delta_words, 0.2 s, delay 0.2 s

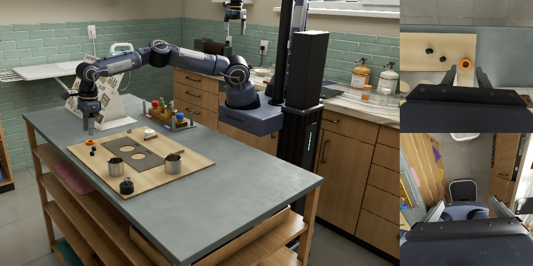R 188 196 1863, 0 100 0, 76 0 65, 110. L -427 496 1218, -8 100 -5, -59 0 81, 47. Base. Camera 563, 0 38 92, 100 -1 0

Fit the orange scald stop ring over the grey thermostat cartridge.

R right 0 tipaway 0 L right 1 down 21 B500500500
